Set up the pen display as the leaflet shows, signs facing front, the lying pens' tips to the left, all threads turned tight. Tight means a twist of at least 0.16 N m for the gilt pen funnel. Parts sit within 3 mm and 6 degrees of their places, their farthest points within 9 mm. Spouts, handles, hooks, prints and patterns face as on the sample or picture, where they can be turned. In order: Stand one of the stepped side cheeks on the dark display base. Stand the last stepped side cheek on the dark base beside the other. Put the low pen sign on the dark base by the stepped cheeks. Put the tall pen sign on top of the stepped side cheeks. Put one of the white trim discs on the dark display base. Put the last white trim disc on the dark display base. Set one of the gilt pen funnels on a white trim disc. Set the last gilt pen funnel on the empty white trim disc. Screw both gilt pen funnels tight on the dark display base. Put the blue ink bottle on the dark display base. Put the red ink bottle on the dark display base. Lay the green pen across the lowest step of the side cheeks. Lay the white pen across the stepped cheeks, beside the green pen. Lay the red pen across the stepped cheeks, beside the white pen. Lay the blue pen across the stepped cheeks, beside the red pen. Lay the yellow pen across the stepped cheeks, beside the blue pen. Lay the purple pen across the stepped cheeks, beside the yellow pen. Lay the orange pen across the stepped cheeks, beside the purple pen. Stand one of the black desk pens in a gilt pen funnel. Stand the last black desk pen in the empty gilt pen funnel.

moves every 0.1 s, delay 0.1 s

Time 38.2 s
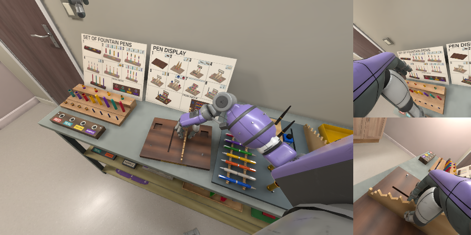C550 R510630332487599490401489511023t515527624i521565625m505565625r488563622e580592276 L443520354500600500535500407096t515512623i521394624m504394625r487393622e419516280 E479550

hold
R500498500
R500491500
R501483500
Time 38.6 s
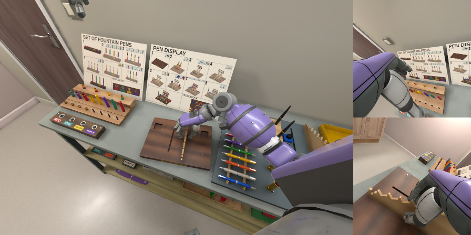C550 R510629332487599490401489511024t515527624i521566625m504567625r488567621e580591277 L443520354500600500535500407096t515512623i521394624m504394625r487393622e419516280 E479550

R502473500500501500500
R506466500500504500500t500501500i500499500m500499500r500499500
R520460500500513499500t501505499i500497499
R536458499499523499500t500501500i500499500e530489481
